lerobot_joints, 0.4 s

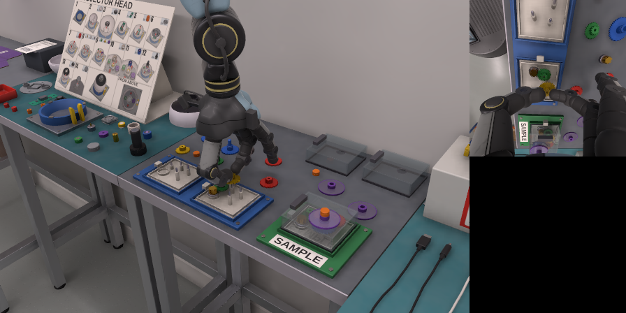R joints 50 42 -3 123 15 13 -45, 398 -423 854, 5 -2 -100, 93 -36 5, 6, tips 0 -16 158, 30 97 176, 0 13 160, -30 95 176. Torso joints 582. Camera -315 -661 1348, 81 26 -52, 28 -96 -5
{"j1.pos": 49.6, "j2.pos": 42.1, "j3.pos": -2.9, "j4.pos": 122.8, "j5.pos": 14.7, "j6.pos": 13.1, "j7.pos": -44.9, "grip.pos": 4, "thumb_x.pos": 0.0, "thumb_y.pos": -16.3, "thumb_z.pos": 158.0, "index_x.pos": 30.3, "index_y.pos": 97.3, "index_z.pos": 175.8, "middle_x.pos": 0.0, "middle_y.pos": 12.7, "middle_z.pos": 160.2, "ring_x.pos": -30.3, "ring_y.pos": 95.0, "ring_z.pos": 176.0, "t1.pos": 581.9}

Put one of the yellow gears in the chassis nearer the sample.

{"j1.pos": 48.9, "j2.pos": 43.7, "j3.pos": -3.4, "j4.pos": 122.2, "j5.pos": 14.8, "j6.pos": 12.6, "j7.pos": -44.2, "grip.pos": 0, "thumb_x.pos": 0.0, "thumb_y.pos": -11.4, "thumb_z.pos": 154.9, "index_x.pos": 30.3, "index_y.pos": 96.6, "index_z.pos": 176.2, "middle_x.pos": 0.0, "middle_y.pos": 5.1, "middle_z.pos": 156.5, "ring_x.pos": -30.3, "ring_y.pos": 94.6, "ring_z.pos": 176.1, "t1.pos": 581.9}
